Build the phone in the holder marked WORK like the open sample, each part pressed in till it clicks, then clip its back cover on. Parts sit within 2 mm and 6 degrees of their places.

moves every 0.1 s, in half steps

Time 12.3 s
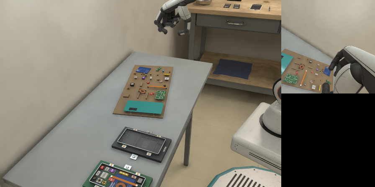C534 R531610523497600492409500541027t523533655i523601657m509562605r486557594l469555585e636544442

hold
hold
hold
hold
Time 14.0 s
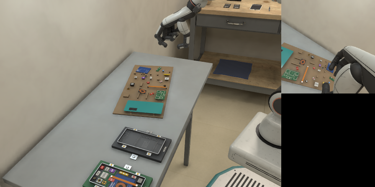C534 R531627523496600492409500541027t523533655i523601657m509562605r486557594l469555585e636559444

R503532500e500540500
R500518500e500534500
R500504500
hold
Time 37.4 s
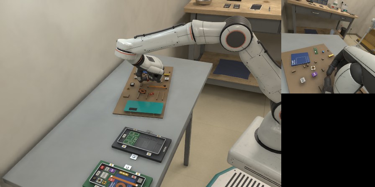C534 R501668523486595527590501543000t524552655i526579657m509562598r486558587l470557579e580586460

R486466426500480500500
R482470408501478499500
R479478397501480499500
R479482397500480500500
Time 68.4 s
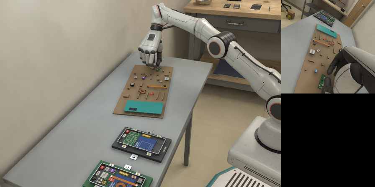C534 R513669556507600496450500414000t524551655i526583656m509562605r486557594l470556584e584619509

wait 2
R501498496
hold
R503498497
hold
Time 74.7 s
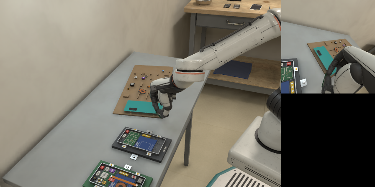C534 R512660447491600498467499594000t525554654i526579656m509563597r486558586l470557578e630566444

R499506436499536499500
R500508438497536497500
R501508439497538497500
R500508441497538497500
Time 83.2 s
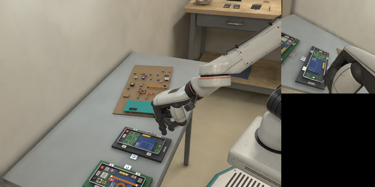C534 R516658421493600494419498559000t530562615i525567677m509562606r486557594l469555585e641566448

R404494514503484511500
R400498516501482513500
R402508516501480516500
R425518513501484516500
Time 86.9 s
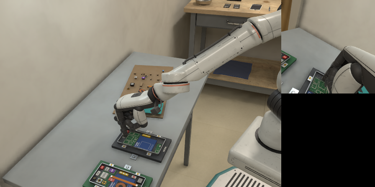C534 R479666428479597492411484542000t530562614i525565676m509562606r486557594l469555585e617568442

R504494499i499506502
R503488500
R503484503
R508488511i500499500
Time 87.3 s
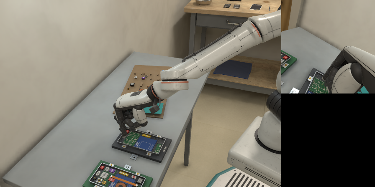C534 R479664428481598493410486542000t530562614i524570678m509562606r486557594l469555585e618568442

R513494521i500498499
R514498525
R513500524
R508502517i500499500
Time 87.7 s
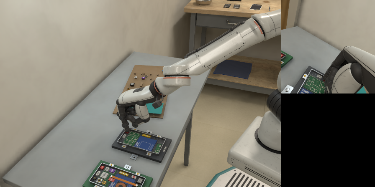C534 R482663433481598492410486542000t530562614i524568677m509562606r486557594l469555585e621567443

R503508508i500498500
R500518503i500499500
R501524501
R504532501
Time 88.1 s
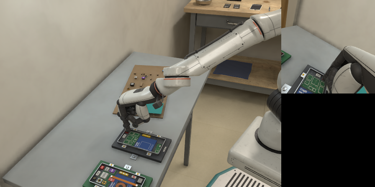C534 R481665434480598492410485542000t530562614i525566676m509562606r486557594l469555585e620567443

R506544500i499503501
R506546500
R506540500i499505502
R506518500i499506502
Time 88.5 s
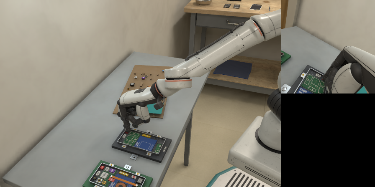C534 R481665434478597492411483542000t530562614i525565676m509562606r486557594l469555585e620567443

R506494500
R503488500i499506502
R503484500i499503501
R520490494i500499500
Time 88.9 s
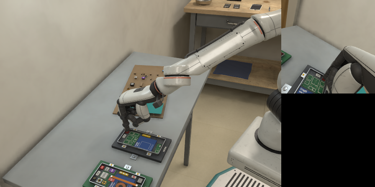C534 R482664434481598493410486542000t530562614i524571678m509562606r486557594l469555585e621567443

R540496486i501497499
R562498477
R574500472
R568500474
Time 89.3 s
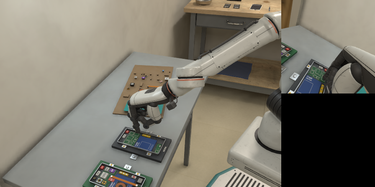C534 R492663430480598493410485542000t530562614i525568677m509562606r486557594l469555585e631566445

R549502482
R525506491
R507510499
R500518503
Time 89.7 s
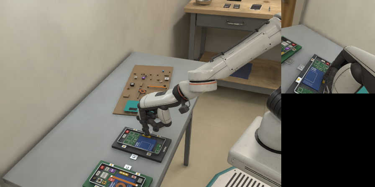C534 R500664427480598493410485542000t530562614i525568677m509562606r486557594l469555585e636566446

R500524503
R503532503
R504544501
R506546500i499502501
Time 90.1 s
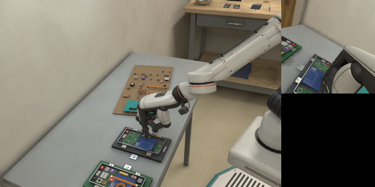C534 R499666427479597492410484542000t530562614i525565676m509562606r486557594l469555585e635566445

R506542500
R506520500i499504501
R506496503
R503486503i499504501
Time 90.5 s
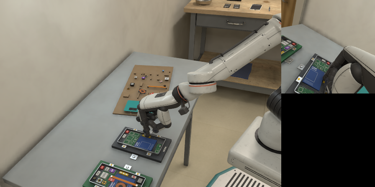C534 R500666427481598493410485542000t530562614i525566676m509562606r486557594l469555585e636566446

R501482499
R501488482i499503501
R501496465
R499500456
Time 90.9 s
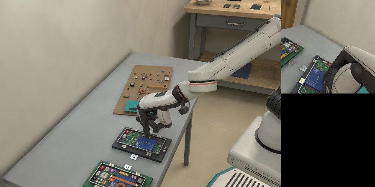C534 R500663424481598493410486542000t530562614i525566676m509562606r486557594l469555585e635566446

R499500459i500502501
R500500475
hold
hold
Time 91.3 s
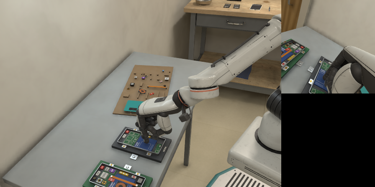C534 R500664417481598493410486542000t530562614i525568677m509562606r486557594l469555585e633566445

hold
R503504503500500500500
R503510503
R503520503
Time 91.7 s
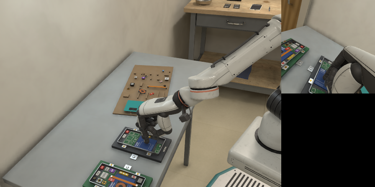C534 R500664417481598493410486542000t530562614i525568677m509562606r486557594l469555585e633566445

R503524503
R503534503i499500500
R504544501
R504546501501500496500
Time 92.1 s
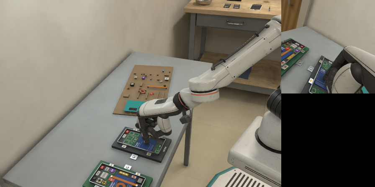C534 R499666417479597493411484542000t530562614i525565676m509562606r486557594l469555585e632566444

R506542500i499504501
R506520500
R504496501
R503486503i499505502
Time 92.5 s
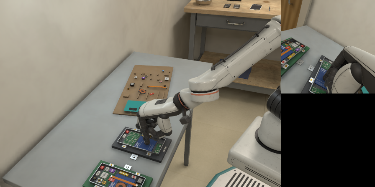C534 R500666417481598494410485542000t530562614i525566676m509562606r486557594l469555585e633566445

R506482500499500499500
R518488490496500493500i499503501
R534496480493500487500i500501500
R540500475492498483500i500499500
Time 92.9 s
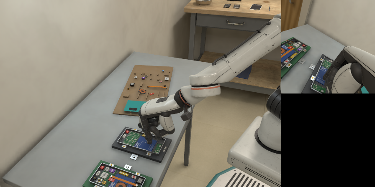C534 R504664415486599491410491542000t530562614i524568677m509562606r486557594l469555585e635566445

R540502475492496483500
R525502486494490489500
R510502499499482496500
R501502504500478497500
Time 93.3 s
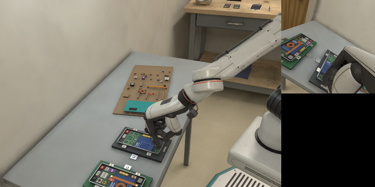C534 R510664411494599487406499535000t530562614i524568677m509562606r486557594l469555585e637566446

R500502506500480500500
R500502503500488500500
R501504501
R501504501
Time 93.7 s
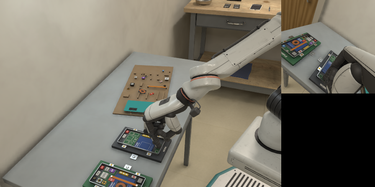C534 R509665412496599487403500526000t530562614i524568677m509562606r486557594l469555585e637566446

R503504503
R503502503500506500500i500499500
R501502501500512500500
R503502500500514500500i500501500
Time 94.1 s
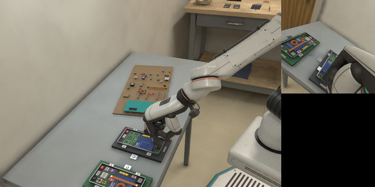C534 R509666412496599487405500530000t530562614i525566676m509562606r486557594l469555585e637566446

R503502500500514500500
R503500500500514500500
R501500499500514500500i499503501
Ri499504501
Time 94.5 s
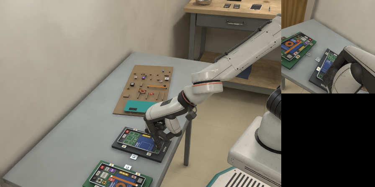C534 R510666412494599487408500540000t530562614i525565676m509562606r486557594l469555585e636566446

hold
R501510501500500500500i499505502
R501520501
R504532501
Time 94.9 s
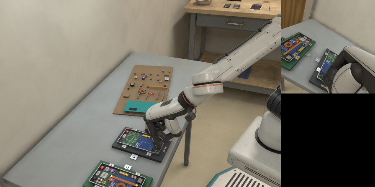C534 R509666411493599487409499541000t530562614i525564676m509562606r486557594l469555585e635566446

R504544501
R506546500
R507542499
R507520499
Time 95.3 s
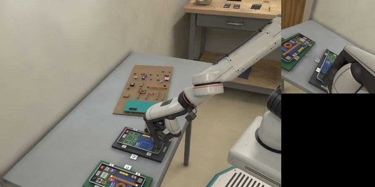C534 R509666412492599487409498541000t530562614i525562675m509562606r486557594l469555585e635566446

R507496499
R506486500i498510503
R503482503i498509503
R510484507500504500500i500502500
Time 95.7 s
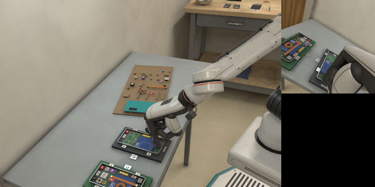C534 R510664411494599488409500541000t530562614i524571678m509562606r486557594l469555585e637566446

R521486513501508499500i500498499
R535486518503516500500i501495499
R542482523504522499500i501495499
R545480523504524496500i500497499
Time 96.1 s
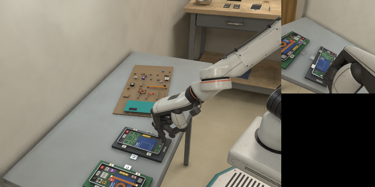C534 R516661415493599490414499551000t530562614i524568677m509562606r486557594l469555585e642566449

R542482523504522496500i500499500
R537488520504516496500i500501501
R527494516503510497500
R516498510503506497500
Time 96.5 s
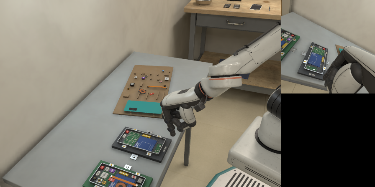C534 R523658419493599493421499561000t530562614i525568677m509562606r486557594l469555585e647567451

hold
hold
hold
R492500494497496500500
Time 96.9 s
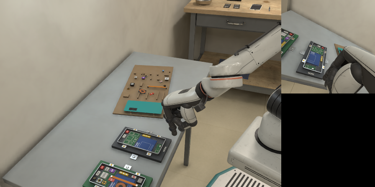C534 R525658420494600494422499563000t530562614i525567676m509562606r486557594l469555585e646567451

R480500489497492500500
R465500482499486501500
R453500476496482504500
R452504475496478504500
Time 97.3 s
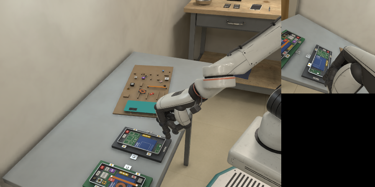C534 R517659415494599491416500555000t530562614i525567676m509562606r486557594l469555585e642566449

R456510479494476503500
R467518484494480503500
R480524492496486504500
R493518496
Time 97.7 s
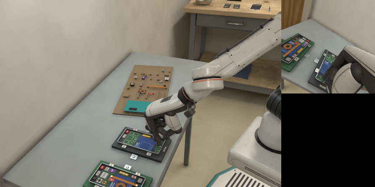C534 R510662411495599488410501543000t530562614i525567676m509562606r486557594l469555585e636566446

R500510500
R503504503
R503500503499500501500
R501498501
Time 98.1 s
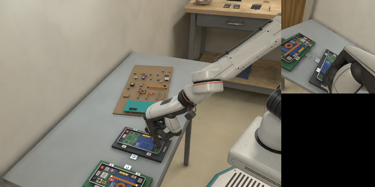C534 R509664411494599487409500541000t530562614i525567676m509562606r486557594l469555585e636566446

hold
R501500501500498500500
R500502503500486500500
R497504506500474500500
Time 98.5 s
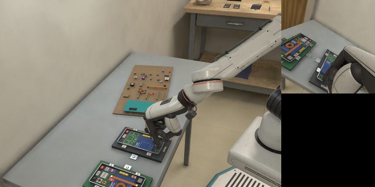C534 R509664411494599487408500539000t530562614i525567676m509562606r486557594l469555585e636566446

R497504506500480500500
R500504503
R501504501
R501504501
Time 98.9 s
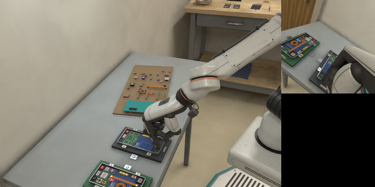C534 R509666412496599487404500529000t530562614i525567676m509562606r486557594l469555585e636566446

R503502503500506500500
R503502500500510500500i499502501
R503500500500512500500
R503500500500512500500i499503501
